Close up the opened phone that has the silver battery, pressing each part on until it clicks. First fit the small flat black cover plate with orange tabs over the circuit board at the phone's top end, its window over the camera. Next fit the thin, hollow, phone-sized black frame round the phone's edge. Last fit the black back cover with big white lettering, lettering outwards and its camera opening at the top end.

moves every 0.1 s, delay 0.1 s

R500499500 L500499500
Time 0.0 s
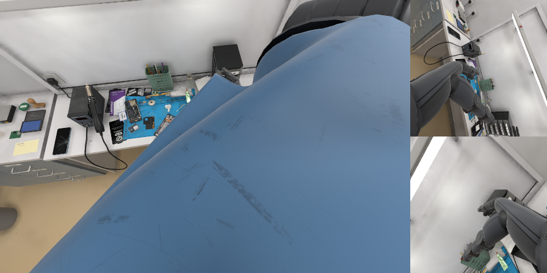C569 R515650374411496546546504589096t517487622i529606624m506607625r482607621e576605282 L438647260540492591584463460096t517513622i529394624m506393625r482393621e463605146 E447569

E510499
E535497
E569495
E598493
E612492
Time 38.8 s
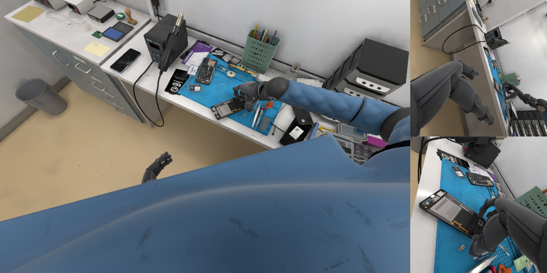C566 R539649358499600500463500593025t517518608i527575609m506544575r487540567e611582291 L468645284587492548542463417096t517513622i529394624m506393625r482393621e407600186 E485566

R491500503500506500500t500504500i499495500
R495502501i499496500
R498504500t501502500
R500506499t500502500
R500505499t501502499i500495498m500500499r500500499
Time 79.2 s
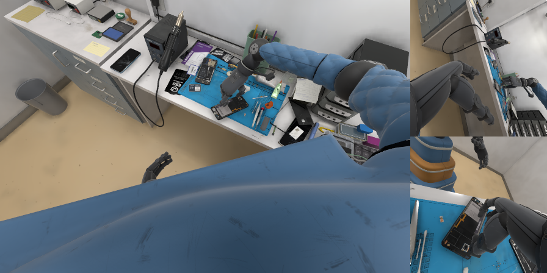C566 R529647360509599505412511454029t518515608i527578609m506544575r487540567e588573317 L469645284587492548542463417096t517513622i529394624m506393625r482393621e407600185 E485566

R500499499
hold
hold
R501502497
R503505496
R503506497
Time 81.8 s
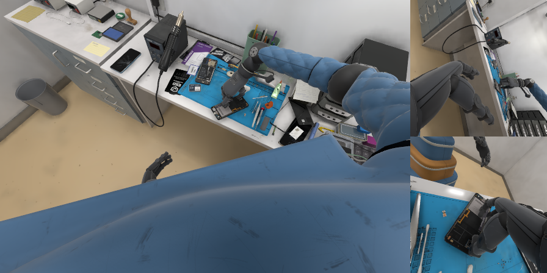C566 R530652361508600504412510453029t518515608i527577609m506544575r487540567e586575317 L469645284587492548542463417096t517513622i529394623m506393625r482393621e407600186 E485566

R502501501
R502501502
R502501502
R501501502
R501501503
R501501503
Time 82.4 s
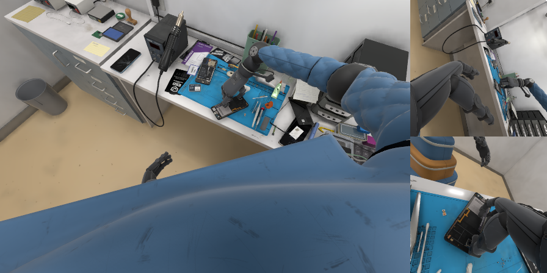C566 R530652362509600504412509453029t518515608i527578609m506544575r487540567e585575317 L469645284587492548542463417096t517513622i529394623m506393625r482393621e407600186 E485566

R501501503
hold
hold
hold
R501500500i500498501
R501499500
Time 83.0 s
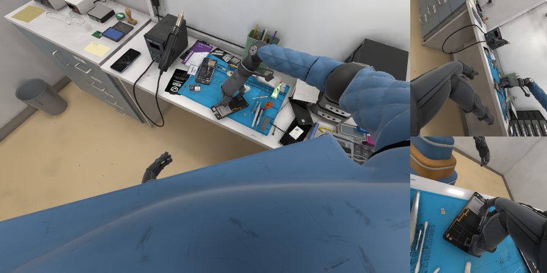C566 R530652363509600504412510453029t518515608i527578609m506544575r487540567e585574317 L469645284587492548542463417096t517513622i529394624m506393625r482393621e407600186 E485566

R501499499
hold
R502498499
R502497500
R501496500i500499499
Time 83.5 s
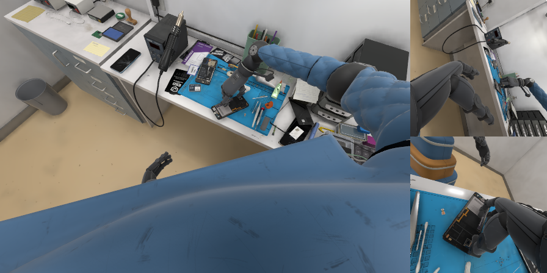C566 R530651363509599505412510453029t518515608i527577610m506544575r487540567e585574317 L469645284587492548542463417096t517513622i529394623m506393625r482393621e407600185 E485566

R500495499
Ri500500499
R500497499i500500499
hold
Ri500500499
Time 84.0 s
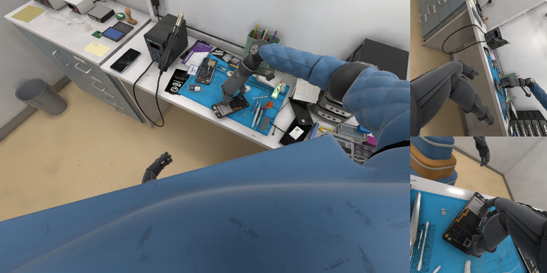C566 R532652360509599505412510454029t518515608i527577609m506544575r487540567e587575314 L470647282588492547541463417096t517513622i529394624m506393625r482393621e407601184 E485566

hold
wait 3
R500499499
R500500499
R499501499
R499501499
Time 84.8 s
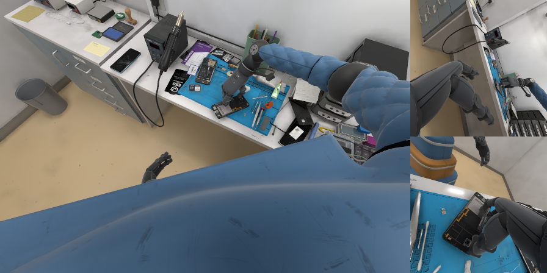C566 R532653360509599505412510454029t518515608i527578609m506544575r487540567e587576314 L470647282588492547541463417096t517513622i529394624m506393625r482393621e407601184 E485566

R500501498
R500501498e499498502
hold
R501500499
hold
